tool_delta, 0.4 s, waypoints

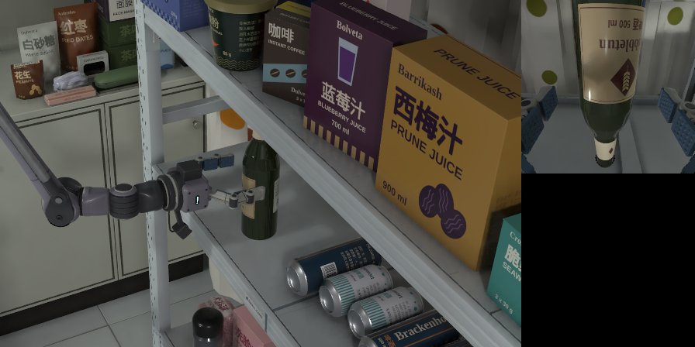R 4 875 1294, 87 7 48, -48 0 88, 106. Camera 1008, 2 56 83, 100 -3 0

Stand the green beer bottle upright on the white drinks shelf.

R500500445500522500500
